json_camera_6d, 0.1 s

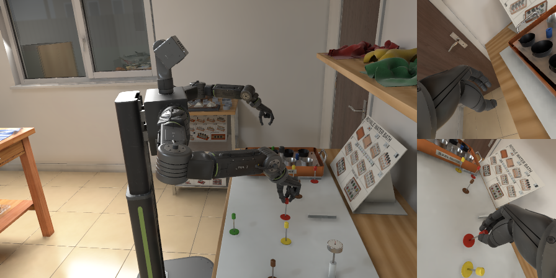R 265 205 1068, 6 94 35, 85 -23 48, 6, tips 13 29 104, 20 46 105, 5 50 105, -8 35 51, -18 34 46. L 322 -88 1750, 6 94 34, -100 7 -1, 28, tips 12 -19 105, 20 -59 105, 6 -59 106, -8 -34 55, -18 -33 50. Base. Camera 709, -6 -94 -35
{"right": {"position": [0.265, 0.205, 1.068], "rotation": [-0.525, -0.268, 0.808, 0.849, -0.227, 0.477], "gripper": 0.006, "thumb": [0.013, 0.029, 0.104], "index": [0.020, 0.046, 0.105], "middle": [0.005, 0.050, 0.105], "ring": [-0.008, 0.035, 0.051], "little": [-0.018, 0.034, 0.046]}, "left": {"position": [0.322, -0.088, 1.750], "rotation": [0.033, 0.341, -0.939, -0.998, 0.068, -0.010], "gripper": 0.028, "thumb": [0.012, -0.019, 0.105], "index": [0.020, -0.059, 0.105], "middle": [0.006, -0.059, 0.106], "ring": [-0.008, -0.034, 0.055], "little": [-0.018, -0.033, 0.050]}, "base": [0.000, 0.000, 0.000]}

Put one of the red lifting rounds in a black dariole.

{"right": {"position": [0.279, 0.160, 1.115], "rotation": [-0.525, -0.270, 0.807, 0.849, -0.227, 0.477], "gripper": 0.000, "thumb": [0.012, 0.036, 0.102], "index": [0.019, 0.043, 0.104], "middle": [0.005, 0.046, 0.103], "ring": [-0.008, 0.035, 0.050], "little": [-0.018, 0.034, 0.045]}, "left": {"position": [0.322, -0.089, 1.753], "rotation": [0.034, 0.343, -0.939, -0.998, 0.068, -0.011], "gripper": 0.027, "thumb": [0.012, -0.019, 0.105], "index": [0.020, -0.059, 0.105], "middle": [0.006, -0.059, 0.106], "ring": [-0.008, -0.034, 0.055], "little": [-0.018, -0.033, 0.050]}, "base": [0.000, 0.000, -0.001]}
